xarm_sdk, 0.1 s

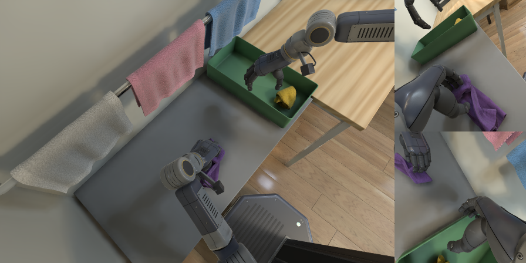R 449 -289 159, -15 -2 -99, 81 57 -14, 73, tips 15 2 124, 21 91 125, 4 91 125, -13 91 122, -27 90 109. L 431 1 44, -6 -6 -100, -17 98 -5, 43, tips 15 -18 124, 21 -76 125, 4 -76 125, -13 -76 122, -28 -79 109. Camera 315 171 775, 28 -28 -92, -74 -67 -3
right.set_servo_cartesian([449.3, -289.1, 158.9, -171.9, -4.0, 124.6])
right.set_gripper_position(651)
right.move_thumb(15.0, 2.3, 124.3)
right.move_index(21.3, 90.7, 125.2)
right.move_middle(3.7, 90.9, 125.2)
right.move_ring(-13.0, 91.4, 121.7)
right.move_little(-27.1, 89.8, 108.9)
left.set_servo_cartesian([431.0, 0.8, 44.2, -177.2, -3.9, -170.4])
left.set_gripper_position(383)
left.move_thumb(15.0, -17.8, 124.4)
left.move_index(20.8, -76.0, 125.4)
left.move_middle(4.0, -76.0, 125.3)
left.move_ring(-12.7, -76.5, 121.8)
left.move_little(-27.9, -78.6, 109.5)

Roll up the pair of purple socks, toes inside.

right.set_gripper_position(654)
right.move_thumb(15.0, 2.0, 124.3)
right.move_index(21.3, 90.6, 125.1)
right.move_middle(3.7, 90.4, 125.2)
right.move_ring(-13.0, 90.9, 121.7)
right.move_little(-27.6, 92.6, 107.9)
left.set_servo_cartesian([431.5, 2.1, 49.6, -180.7, -3.9, -170.7])
left.set_gripper_position(450)
left.move_thumb(15.1, -13.6, 124.4)
left.move_index(20.8, -79.9, 125.4)
left.move_middle(4.0, -79.9, 125.3)
left.move_ring(-12.7, -80.3, 121.8)
left.move_little(-27.9, -82.7, 109.4)
